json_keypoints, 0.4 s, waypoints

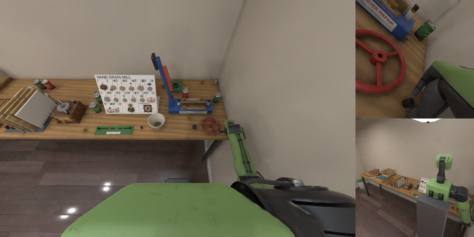R 503 -352 29, -4 -22 -97, 99 -16 0, 16, tips 15 25 124, 15 68 125, 7 43 74, -10 40 66. Base. Head 0 58. Camera 119 0 803, 53 0 -85, 0 -100 0
{"arm": {"points": [507.8, -325.7, 145.5, 485.5, -349.3, 28.6, 520.8, -355.2, 28.5], "thumb": [14.8, 25.0, 124.4], "index": [15.0, 68.4, 125.2], "middle": [6.6, 43.2, 73.9], "ring": [-10.0, 40.5, 66.0]}, "base": [0.0, 0.0, 0.000], "head": [0.000, 1.011]}

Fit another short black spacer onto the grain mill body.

{"arm": {"points": [507.6, -325.9, 136.3, 485.5, -349.6, 19.4, 520.9, -355.3, 19.4], "thumb": [14.9, 25.0, 124.4], "index": [14.6, 67.7, 125.1], "middle": [6.5, 43.6, 73.4], "ring": [-10.0, 40.5, 66.1]}}
